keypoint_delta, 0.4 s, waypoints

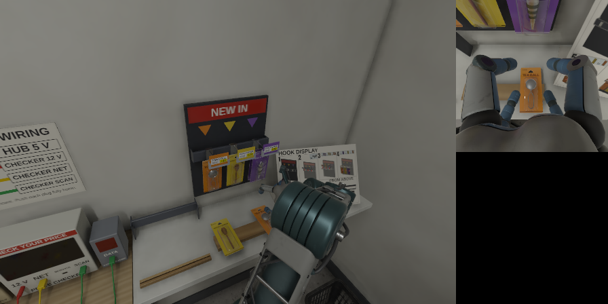R 182 568 609, -29 69 66, 84 51 -17, 82, tips 0 -51 157, 51 0 157, 0 50 157, -51 0 157. Base. Camera 725, 0 50 87, 100 0 0

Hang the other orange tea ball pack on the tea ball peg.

R488517526528590430550534394t500500500i500500500m500500500r500500500 B500500500
